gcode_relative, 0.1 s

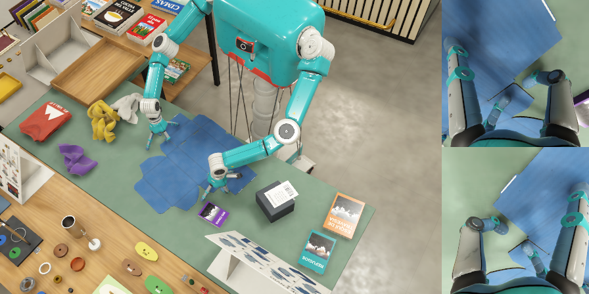R 522 -176 0, 0 12 -99, -1 99 12, 33, tips 0 -23 109, 96 0 109, 0 23 110, -94 0 110. L 523 200 0, 0 -13 -99, -2 99 -13, 28, tips 0 23 108, 94 0 110, 0 -19 108, -92 0 112. Base. Camera 994 894 1501, -34 -46 -82, -72 69 -8

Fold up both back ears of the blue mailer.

T1 G91 G1 X-4.2 Y-5.5 Z-0.7 A0.0 B0.0 C0.0 S37.3
T2 G91 G1 X-1.1 Y-4.1 Z3.0 A0.0 B0.0 C0.0 S37.7
